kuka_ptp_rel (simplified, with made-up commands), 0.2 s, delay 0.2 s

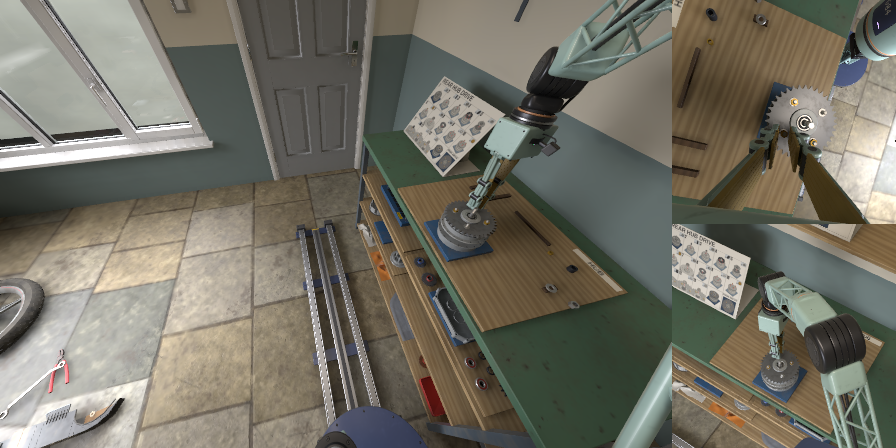R joints -32 38 90 2 62 134, 683 415 150, -16 -6 -98, -96 24 14, 19. Torso joints 42. Camera 25 272 647, 38 52 -77, 81 -59 0

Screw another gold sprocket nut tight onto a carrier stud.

PTP_REL {A1 0.03, A2 0.04, A3 -0.06, A4 0.04, A5 0.08, A6 -3.03}
